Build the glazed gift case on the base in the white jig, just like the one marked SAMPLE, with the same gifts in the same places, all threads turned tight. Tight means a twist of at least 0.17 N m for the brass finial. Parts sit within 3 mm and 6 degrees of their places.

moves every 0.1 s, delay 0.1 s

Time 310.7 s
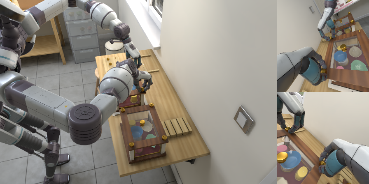C544 R505724491500600501589500545013t521540653i534574654m509574654e450653367 L490724548501600501427500569013t522459653i534424654m509427655e382635627

R501500501499529500500 L499499499499531501500
R501500500499532500500e513501529 L499499498499534501500
R501500500499537500500 L499500498500539501500
R501500500498542500500e516503541 L499500497500544501500
R501500500498545500500 L499500498500548502500
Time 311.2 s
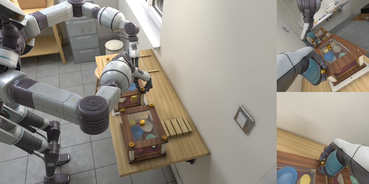C544 R505724491499600502599501486013t521540653i534574654m509574654e456655379 L490724548502600500484500599013t521459653i534425654m509427655e389652624

R501500500498546500500e515504549 L499500498501549502500e542506464
R501500500498547500500e514487551 L499499498502550502500
R501499500498543500500e511473549 L499499498502545501500
R501499500498534500500e507471539 L499499498501535501500e527493470
R500499499498522500500e504478527 L498499499502522502500
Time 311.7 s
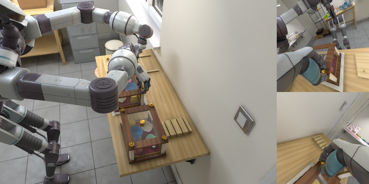C544 R505724491500600502558501419013t521540653i534574654m509574654e463651402 L491724547502600499565500576013t522460653i534426654m509428654e408656607

R500499499498510501500 L498499499502510502500
hold
hold
R501499499499497500500t501512497i499496499m500496499e500494503 L498499500501497500500t501488497i498505499m500504498
R501499500499493500500t500505499i499498500m500499500e499485500 L498499501501493500500t500496499i499502500m500501499
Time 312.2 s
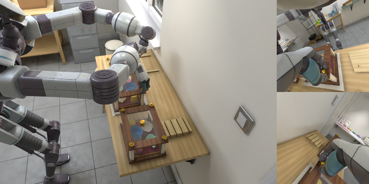C544 R505724492500600501547501412013t521540653i534574654m509574654e464646408 L490724547501600500574500567013t522460653i534426654m509428654e412655602

R501498500499486500500t500499500i500501500m500501500e498480496 L498498501501485501500t500501500i500500499m500499500
R501497499500477500500 L498497501500476501500i501499500
R500497499500466501500i500501500e494485472 L499497501500464500500t501500500e474497528
R499499499500457501500t500500499i500502500m500501500 L499499501500455500500t501500500i500498500m500499500
R499498499500453500500t500499500i500503500m500503500 L499499501499450500500t501502500i500497500m500498500e460493537
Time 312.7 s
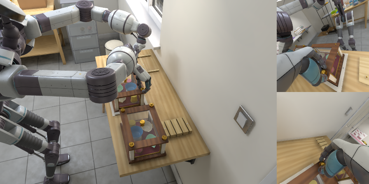C544 R505723492500600500579500438018t521537654i534575654m508576654e462638402 L490723547500600501539499592018t521463653i535424654m509425655e406654609

R498500498500453500500t499498500i500504500m500504500 L498500502499450500500t501503499i500496499m500498499
R499499499500456500500t499498500 L499499502499453499500i500498500e462485530
R500501499501459500500m500501500 L499500501499456499500t501500500
R500500499501463500500t500500499i500501500 L499499500498461499500t500499500i500501500
R500500498501469500500t501501500i500501500m501500500 L499500500498467499500e481477511
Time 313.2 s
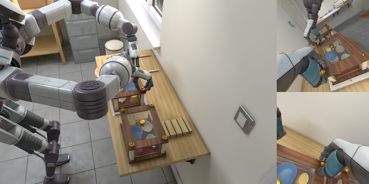C544 R505723492500600499599500514024t521534654i534579654m508580654e456636381 L490723548499600501457498590023t522465653i535421654m509422654e388647625

R501499499501473500500 L499500500499470499500m500502499
R501500499501474501500m500501500 L499499501500471499500
R500501499501474501500m500501500e493500486 L499500500500473499500
R500500499501475500500 L499500500499474500500e498486499
R500500499501476500500 L499500500500474500500m499502499e496504503
